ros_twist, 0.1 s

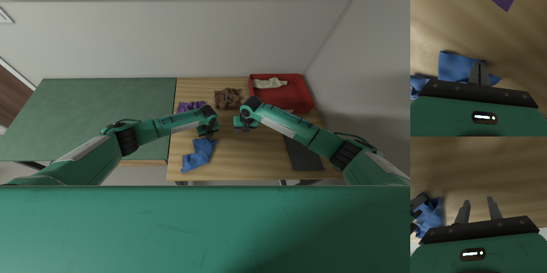R 565 -193 83, 0 0 -100, 0 -100 0, 40. L 573 -12 17, -1 1 -100, 35 -94 -1, 3. Base. Head 0 60. Camera 123 -1 815, 50 0 -87, 0 -100 0

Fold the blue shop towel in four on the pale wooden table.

right_twist: {linear: {x: 0.000, y: 0.000, z: 0.000}, angular: {x: 0.00, y: 0.00, z: 0.00}}
right_gripper: {position: 0.040}
left_twist: {linear: {x: 0.000, y: 0.010, z: 0.060}, angular: {x: -0.06, y: -0.07, z: -0.17}}
left_gripper: {position: 0.004}
cmd_vel: {linear: {x: 0.000, y: 0.000}, angular: {z: 0.00}}
head: {pan: 0.00, tilt: 0.00}
